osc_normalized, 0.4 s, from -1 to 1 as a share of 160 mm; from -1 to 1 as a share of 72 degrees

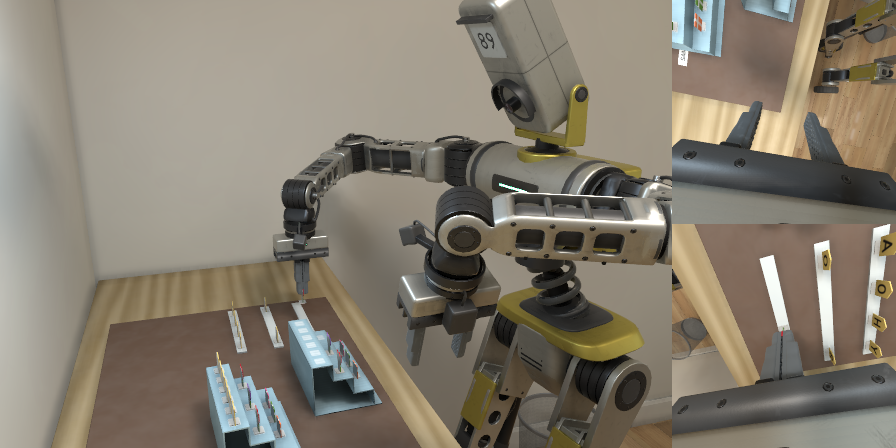R 411 -304 96, 0 0 -100, 99 -17 0, 0. L 445 243 220, -9 -33 -94, -98 18 3, 52. Base. Camera 856 816 605, -41 -86 -29, -90 43 -2

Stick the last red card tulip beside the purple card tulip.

[0.146, 0.660, 0.209, -0.002, 0.000, 0.007, 1.00, 0.000, 0.000, 0.000, 0.000, 0.000, 0.000, 0.05, 0.000, 0.000, 0.000]
